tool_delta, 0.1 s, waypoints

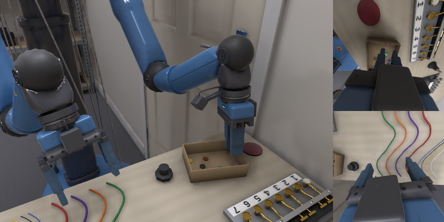R -150 360 331, 31 91 -28, -80 9 -60, 94. L 162 378 459, 9 98 -16, 14 -17 -97, 21. Camera 443, 0 52 86, 100 0 0

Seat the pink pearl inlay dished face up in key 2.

R500500500499499500500 L499497520511494500500
